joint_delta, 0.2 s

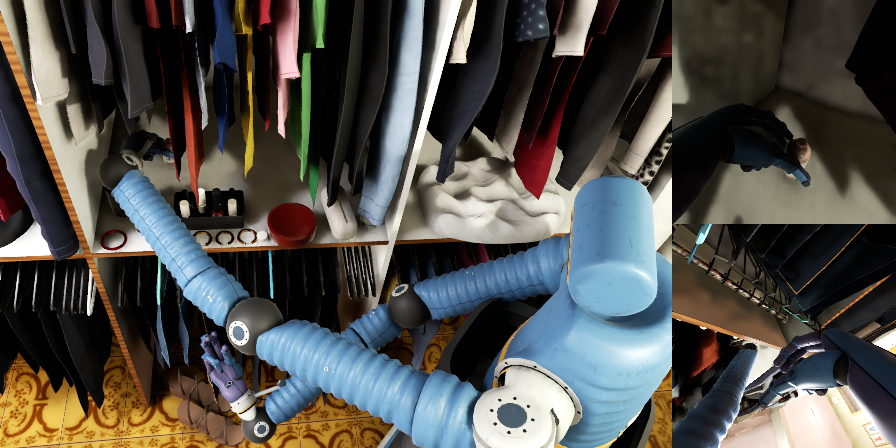R joints 47 -14 -91 57 100 94 105, 653 318 788, 32 -4 95, 94 -11 -32, 44, tips 14 11 144, 24 71 143, 6 71 142, -9 32 70. L joints 77 9 -33 35 80 -57 14, 1087 63 957, -9 -80 -59, -99 11 0, 53, tips 15 -7 144, 24 -76 142, 6 -76 142, -9 -31 71. Torso joints 300. Camera 115 751 2058, 34 -55 -77, -79 -61 9

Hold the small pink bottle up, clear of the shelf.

R500500500499500500500499t500500500i500500500m500500500r500500500 L498499475505514515507499t500500500i500500500m500499500r500500500
